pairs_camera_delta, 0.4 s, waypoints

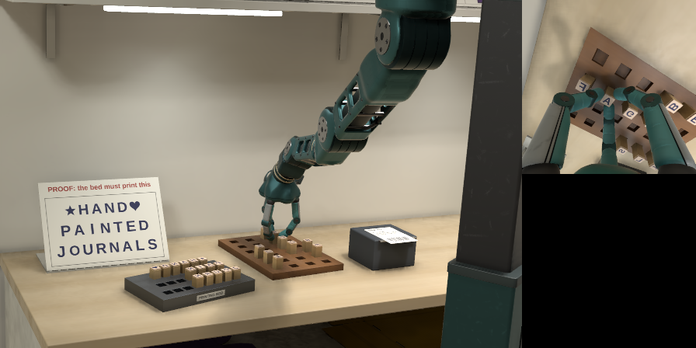R 34 144 2133, -11 94 32, 48 33 -81, 18, tips 0 -18 152, 15 8 152, -15 9 152. Base. Camera 649, 5 -97 -22

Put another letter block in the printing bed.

position x=+1 y=-13 z=-3 grip=-15 thumb thumb_x=+0 thumb_y=+5 thumb_z=-2 index index_x=-7 index_y=-4 index_z=-4 middle middle_x=+8 middle_y=-4 middle_z=-4 | base forward=+0 left=+0 turn_left=+0.0
